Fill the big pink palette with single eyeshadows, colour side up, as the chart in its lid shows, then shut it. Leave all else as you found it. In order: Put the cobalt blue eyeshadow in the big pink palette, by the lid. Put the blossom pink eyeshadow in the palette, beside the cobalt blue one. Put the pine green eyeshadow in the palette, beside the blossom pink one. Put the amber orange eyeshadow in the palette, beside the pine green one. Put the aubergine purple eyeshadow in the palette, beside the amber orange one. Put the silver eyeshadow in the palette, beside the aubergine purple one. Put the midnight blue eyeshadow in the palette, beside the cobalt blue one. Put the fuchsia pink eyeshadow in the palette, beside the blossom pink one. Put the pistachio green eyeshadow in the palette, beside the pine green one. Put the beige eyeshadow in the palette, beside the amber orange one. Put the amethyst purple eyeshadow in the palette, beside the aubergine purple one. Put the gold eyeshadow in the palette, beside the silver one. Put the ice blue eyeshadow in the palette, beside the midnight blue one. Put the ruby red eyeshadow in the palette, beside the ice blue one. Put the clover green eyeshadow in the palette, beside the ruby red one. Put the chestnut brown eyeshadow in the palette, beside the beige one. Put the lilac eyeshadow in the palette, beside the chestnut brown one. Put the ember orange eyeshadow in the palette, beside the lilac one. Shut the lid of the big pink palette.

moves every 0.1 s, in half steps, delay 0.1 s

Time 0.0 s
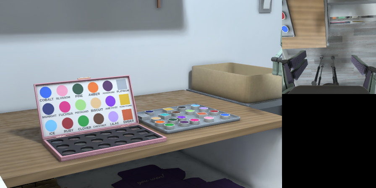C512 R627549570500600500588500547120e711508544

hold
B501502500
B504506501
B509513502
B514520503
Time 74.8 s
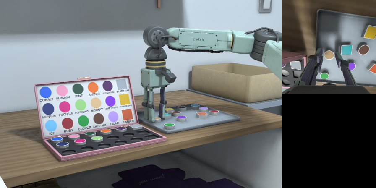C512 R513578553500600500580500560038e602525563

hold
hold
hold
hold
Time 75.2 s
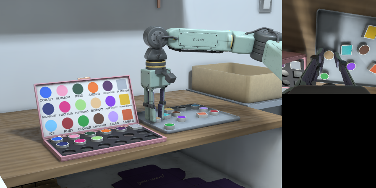C512 R513578553500600500580500560030e602525563

hold
R500482500
R501466496
R513454478500502502500
R521454454500506500500
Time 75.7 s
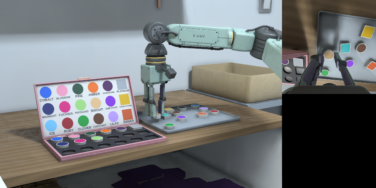C512 R514572552500600500580500560030e603522562

R503470429500506500500
R473490413500506500500
R444500409500506500500
R428500414500506498500
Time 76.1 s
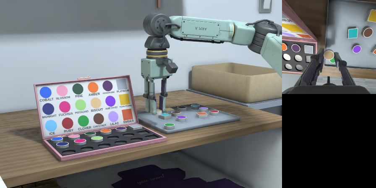C512 R510568535500600500583500556030e596518561

R421500421500506498500
R420502425498506500500
R418502423498506502500
R420504425500506502500
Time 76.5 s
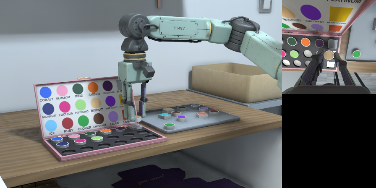C512 R493568519501600500585500552030e575515555

R432514435500508502500
R448522451
R470526474500504502500
R488520490
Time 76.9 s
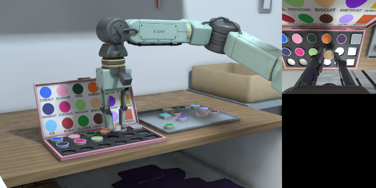C512 R482572508500600500587500549030e562516550

R498512498
hold
hold
hold
R502508500
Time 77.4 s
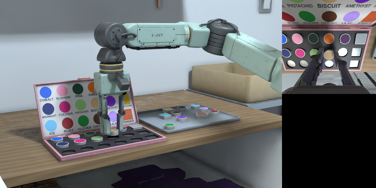C512 R481574508500600500587500549030e562517550

R502516500
R500518500
R500516500
R500510500
